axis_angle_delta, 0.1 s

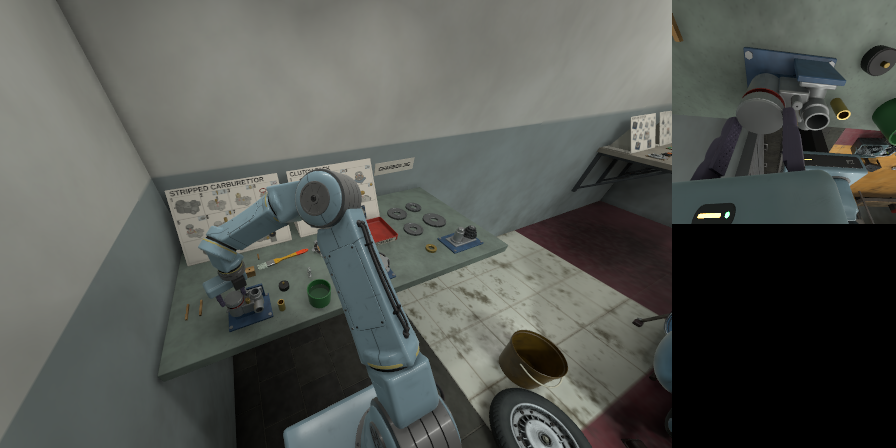R 518 256 900, 1 0 -100, 32 -95 0, 50. Camera 20 151 1468, 74 -31 -60, -38 -92 0

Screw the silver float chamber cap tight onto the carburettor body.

position: 0.0 0.0 -0.6; rotation: -0.96 0.13 0.23 0.2; gripper: 4.1
